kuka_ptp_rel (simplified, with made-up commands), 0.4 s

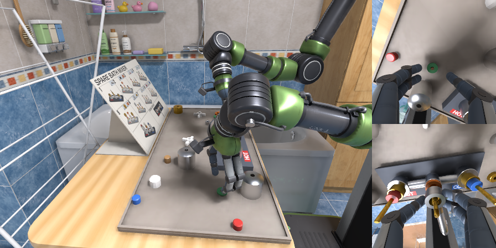R joints -19 19 92 41 -105 129, 491 -4 118, -25 -5 -97, -3 -100 5, 28, tips 0 -23 145, 12 23 146, -12 21 146. L joints 10 7 99 38 -91 114, 531 232 59, 0 0 -100, 47 -88 0, 48, tips 0 33 145, 12 -32 147, -12 -32 146. Torso joints 651. Base. Camera 567 650 406, 11 -90 -43, -99 -11 -3

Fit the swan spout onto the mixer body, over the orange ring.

R: PTP_REL {A1 0.00, A2 -0.36, A3 -1.11, A4 -0.22, A5 1.11, A6 -0.97}
R: GRIP(12.8)
L: PTP_REL {A1 0.00, A2 0.02, A3 -0.05, A4 0.00, A5 0.01, A6 -0.01}
L: GRIP(47.6)
